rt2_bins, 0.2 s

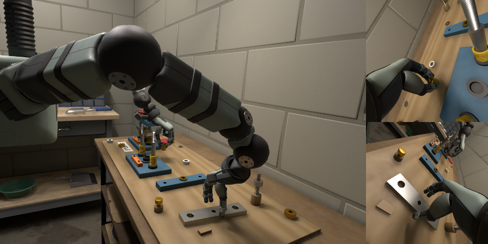R 478 -376 42, 0 0 -100, 13 99 0, 54, tips 12 6 105, 20 72 106, 5 73 106, -8 34 55. L 507 18 85, 0 0 -100, -86 50 0, 13, tips 13 -24 105, 21 -49 106, 6 -50 105, -9 -36 47. Base. Camera 146 -787 353, 47 86 -19, 88 -47 6

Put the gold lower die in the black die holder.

0 128 128 128 128 128 128 84 128 128 128 128 128 128 128 128 128 128 128 128 98 120 128 128 128 128 254 128 128 128 128 128 128 128 128 128 128 128 128 128 128 128
